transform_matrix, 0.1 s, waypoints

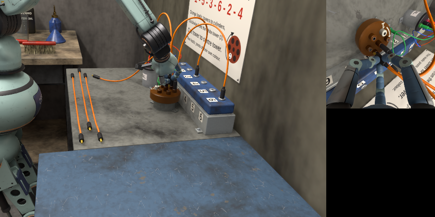R 584 -122 142, 41 54 -73, 49 55 68, 9, tips 0 -10 145, 14 4 145, -13 5 146. Base. Camera 192 -1217 552, 30 86 -42, 95 -29 8
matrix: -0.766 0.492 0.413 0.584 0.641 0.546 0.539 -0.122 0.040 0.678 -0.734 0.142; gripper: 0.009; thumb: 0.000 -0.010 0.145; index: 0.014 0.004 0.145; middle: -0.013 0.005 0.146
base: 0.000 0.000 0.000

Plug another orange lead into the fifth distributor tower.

matrix: -0.769 0.492 0.409 0.583 0.639 0.558 0.530 -0.123 0.032 0.668 -0.743 0.142; gripper: 0.000; thumb: 0.000 -0.007 0.143; index: 0.000 0.001 0.139; middle: -0.001 0.001 0.140
